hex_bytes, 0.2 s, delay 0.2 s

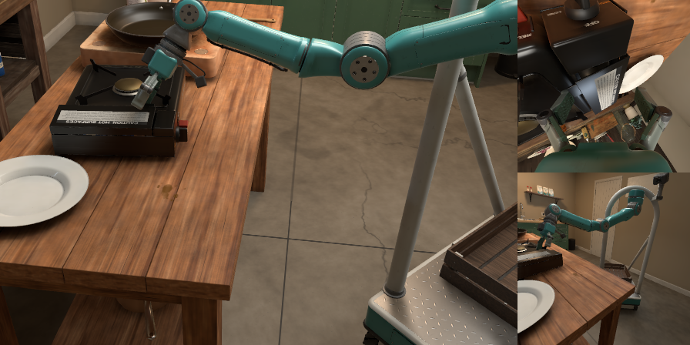R -245 618 1157, -49 78 -38, 3 -42 -91, 96. Camera 729, 2 56 83, 100 -4 0

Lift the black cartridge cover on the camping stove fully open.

7B898178983379E7E7000
